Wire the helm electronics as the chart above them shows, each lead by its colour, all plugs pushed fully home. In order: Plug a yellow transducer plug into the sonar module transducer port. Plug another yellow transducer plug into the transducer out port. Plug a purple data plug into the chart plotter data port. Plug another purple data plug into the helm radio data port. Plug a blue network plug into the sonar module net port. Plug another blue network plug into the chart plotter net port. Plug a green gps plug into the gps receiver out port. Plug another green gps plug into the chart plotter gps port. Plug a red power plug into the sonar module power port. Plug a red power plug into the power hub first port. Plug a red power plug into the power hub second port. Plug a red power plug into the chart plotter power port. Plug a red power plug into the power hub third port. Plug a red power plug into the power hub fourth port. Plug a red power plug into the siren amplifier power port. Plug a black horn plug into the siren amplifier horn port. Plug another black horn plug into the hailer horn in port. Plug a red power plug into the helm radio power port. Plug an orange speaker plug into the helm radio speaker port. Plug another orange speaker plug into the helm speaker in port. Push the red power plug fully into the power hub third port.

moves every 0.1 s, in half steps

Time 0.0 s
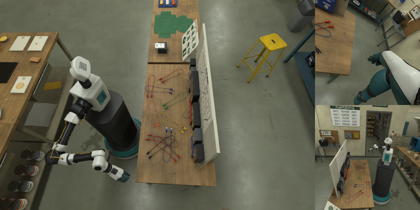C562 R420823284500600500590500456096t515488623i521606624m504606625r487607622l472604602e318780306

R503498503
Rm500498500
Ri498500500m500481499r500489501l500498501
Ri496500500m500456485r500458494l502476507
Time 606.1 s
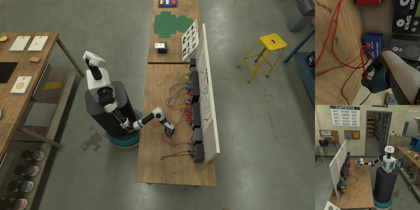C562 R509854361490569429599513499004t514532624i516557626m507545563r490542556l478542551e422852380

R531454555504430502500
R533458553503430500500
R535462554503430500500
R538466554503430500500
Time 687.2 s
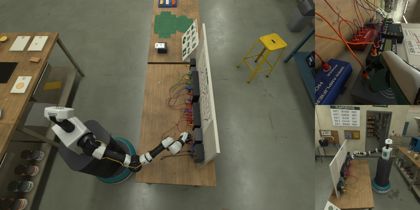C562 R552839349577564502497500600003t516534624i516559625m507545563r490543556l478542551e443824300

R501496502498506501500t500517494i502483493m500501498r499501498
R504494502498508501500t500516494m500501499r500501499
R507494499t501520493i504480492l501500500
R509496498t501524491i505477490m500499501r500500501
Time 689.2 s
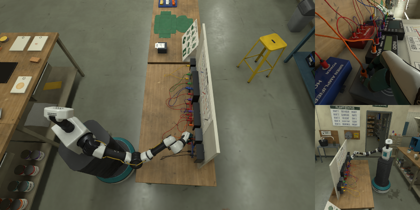C562 R554839348576565500500500600002t520535623i517559625m507545562r490544556l478542550e445823306

hold
R498498501500500500500
hold
hold
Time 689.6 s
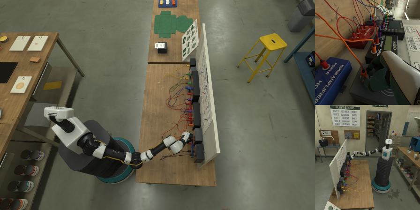C562 R554839348576566500500500600002t519535624i516559625m507545562r490544556l478542550e445823305

hold
R497496503
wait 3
R496496501
Rt502533484
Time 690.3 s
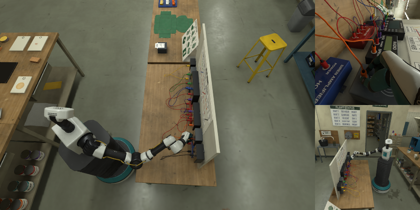C562 R554839348576565499500500600002t519535624i516559625m507545562r490544556l478542550e445823305

hold
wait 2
R498496501t500518494i502483494
R502498499500500497500t499500500i500499500
R503498497t500498500i500502500
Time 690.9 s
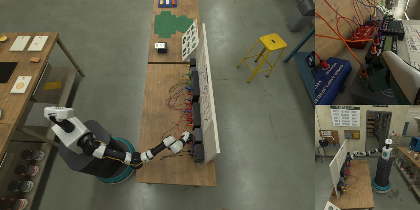C562 R554839349576565500500500600004t520533624i516560625m507545562r490544556l478542550e445823305

R505498496t500497500i500504500
Rt499490500i500509500m500500502r500499502l500499502
Rt496489500i499512500m500500504r500498505l501497503
Rt495488500i499513501m500498508r500499504l501498506
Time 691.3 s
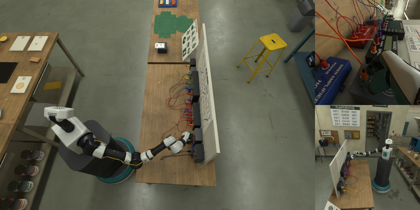C562 R555839349576565500500500600015t520527623i516569625m507545565r490542559l478540553e445823305

Rt493490501i499511501m499499508r500498506l500499503
R500496497499502498500t492491501i499507501m499499507r500500504l500499505
Rt495501501i500499500m500500505r500498505l501499504
Rt497513497i502484497m500500501r500499501l501500502
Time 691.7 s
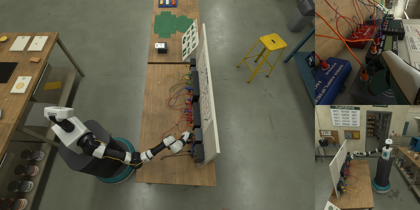C562 R555839349576565499501500600019t519524624i515575625m506543574r490541565l479539558e445823305

Rt499526492i504472492m500500497r500500498l501501498
Rt500532488i504468489r500500497
Rt496488503i498509503m500500502r500500502l500500502
R493488501t495484504i497511503m500500502r500499503l500500502
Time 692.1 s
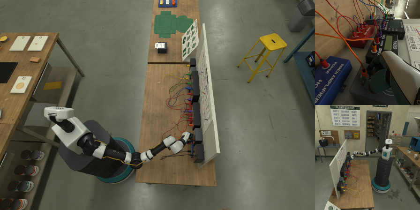C562 R555839348576565499501500600004t518533622i516563624m506543572r490540564l479539558e445823305

R487474500t495483503i498513503m500500502r500500502
R474464503t495485502m500501501r500500501l500500501
R460458511498500501500i501500500r500500501
R441466529496500501500t500501500i501497499
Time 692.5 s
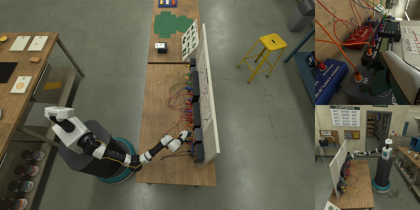C562 R550833350576565498501501600027t513516625i515573626m506544574r490540566l478539559e444823301

R423478551494500502500t502506499m500500501
R407496567493500501500
R399508576494500502500
R395520577
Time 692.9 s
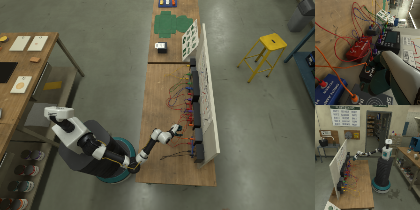C562 R534833361576565496501505600020t515522624i515570625m506543574r490540566l478539559e439829298

R397522573500502500500t500501500
R394526569502502499500
R395524564504502499500
R407522554507500499500
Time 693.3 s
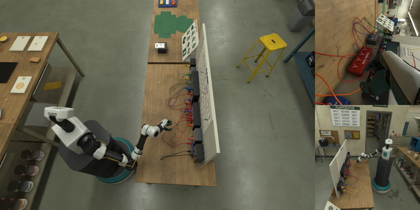C562 R511839377576565496503503600019t515523624i515570625m506543574r490540566l478539559e430843305

R430516541
R458510524503500500500
R480502511
hold
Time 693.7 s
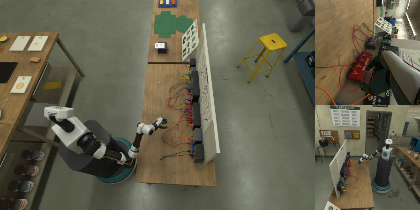C562 R503841381576565497503501600019t515523624i515570625m506543574r490540566l478539559e424850310

hold
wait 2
R498496501
R500496503
hold
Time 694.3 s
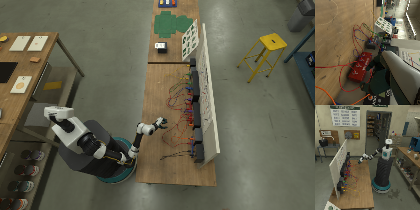C562 R504841381576565497503501600019t515523624i515570625m506543574r490540566l478539559e424850310

hold
hold
B503499500
B511495500
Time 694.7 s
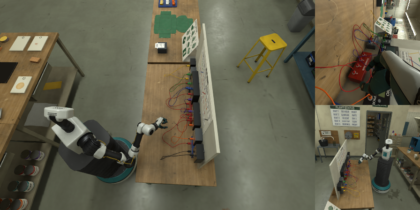C562 R504840381576565497502501600019t515523624i515570625m506543574r490540566l478539559e424850311

R498498501 B523489499
B534484499
B540482499
B541481499
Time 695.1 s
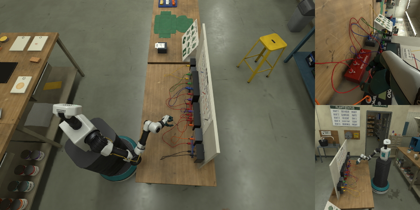C562 R519841387576565497503501600019t515523624i515570625m506543574r490540566l478539559e436850315

B537483499
B530487500
B517493500
hold
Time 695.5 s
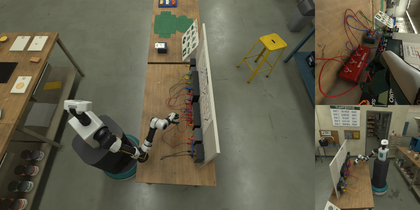C562 R530841391576565497503501600019t515523624i515570625m506543574r490540566l478539559e449850320

hold
hold
hold
hold
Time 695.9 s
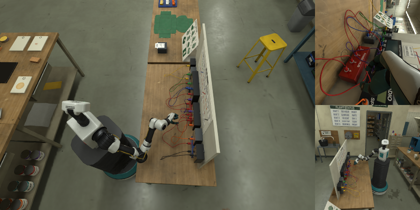C562 R528840391576565497503501600019t515523624i515570625m506543574r490540566l478539559e449850320

hold
hold
hold
hold
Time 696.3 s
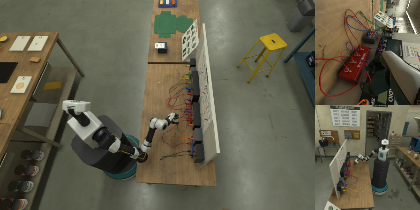C562 R529841391576565497503501600019t515523624i515570625m506543574r490540566l478539559e449850320

hold
R500494536504498499500
R504492572509494498500
R509498603509494498500
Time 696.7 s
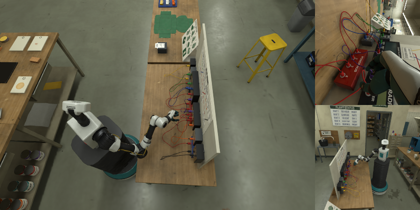C562 R530840400576565501500497600019t515523624i515570625m506543574r490540566l478539559e447853329

R518510609509494498500
R530534599504498499500
R544558575499500498500
R553578547496504498500
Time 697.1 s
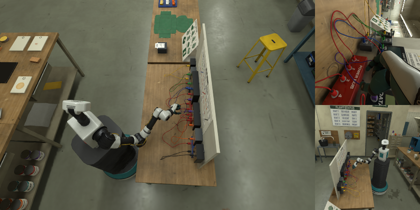C562 R537849418576565503499496600019t515523624i515570625m506543574r490540566l478539559e444852352

R555586527493506498500
R544574513494504499500
R529552505494502499500
R514524499
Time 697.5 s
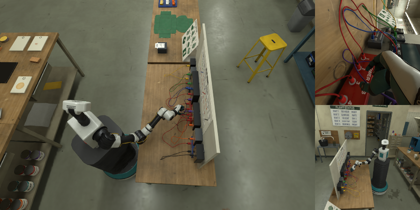C562 R546863421576565498502500600019t515523624i515570625m506543574r490540566l478539559e445850357

R503506497499502498500
hold
R497496500
hold
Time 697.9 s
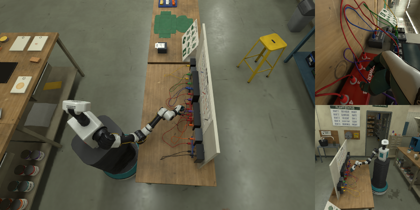C562 R546863421576564498503500600019t515523624i515570625m506543574r490540566l478539559e445850357

R506506501
R520518499502504499500
R532530498
R534536498500504500500
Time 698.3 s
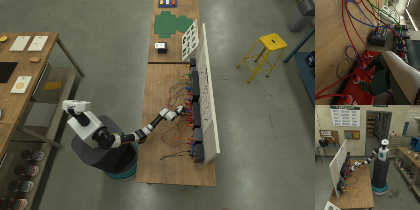C562 R551868421577564497505500600019t515523624i515570625m506543574r490540566l478539559e447848358

R530536499500504500500
R520532499
R512524498
R507516499
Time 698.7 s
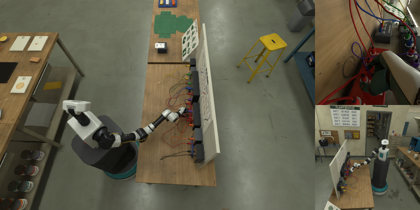C562 R555875420576565495506500600019t515523624i515570625m506543574r490540566l478539559e449845360

R504508499
hold
hold
hold
Rt500504500i499496500
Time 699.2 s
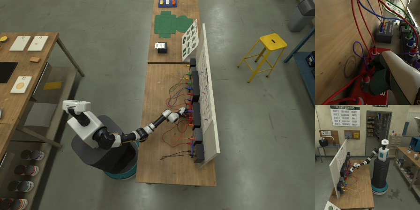C562 R556876420576564495506500600019t515523624i515570625m506543574r490540566l478539559e449845361

hold
Rt500504500i500496500
Rt500504500i500495500
Rt500504500
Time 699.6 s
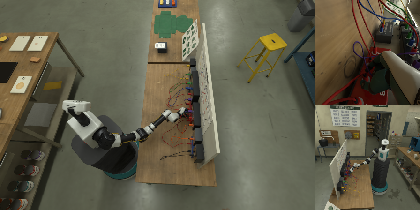C562 R556876420576564495506500600011t515528624i515565625m506543574r490540566l478539559e449845361

Rt500504500i500496500
Rt500501500i501495500
Rt500499500
Ri501495500
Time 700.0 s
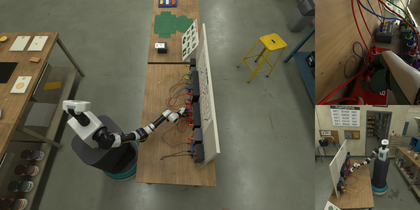C562 R556876420576564495506500600008t515529624i516560625m506543574r490540566l478539559e449845361

Ri500495500
Rt500499500i500497500
Rt501515496i502487495m500500499r500500499l501500499
Rt503529490i505475488m500500497r500500497l500500497
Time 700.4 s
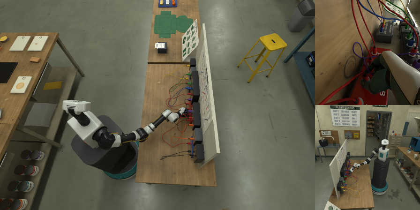C562 R556876420576564496506500600005t515530624i516557625m506544574r490540566l479539559e449845361

Rt504538484i507467481l501500497
Rt504536484m500500497r500500497
Ri507467481m500500497r500500497l501501498
Rt505536483m500500497l500500498
Ri507466481m500500497r500500497l500500498
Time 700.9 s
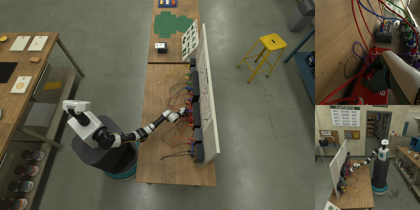C562 R556876420576564495506500600003t515532624i516557625m506544570r490540561l479540555e449845361

Rm500500497r500500497l500500498
hold
R500496500i507465480m500500497r500501498l500501498
R504496499
